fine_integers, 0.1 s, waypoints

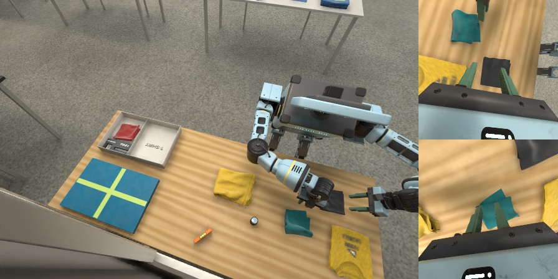R 531 38 109, -1 1 -100, 14 99 1, 27. L 487 226 175, -1 -57 -82, -100 0 1, 49. Base. Camera 939 -294 1136, -51 -18 -84, -31 95 -2
53051,3831,10893,-2172,-31276,-155,2688,48683,22553,17451,18806,-18663,5753,4876,0,0,0

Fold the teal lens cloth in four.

53306,4265,9820,-2366,-31279,-148,2688,48667,22608,17387,18805,-18662,5753,4876,-4,22,0
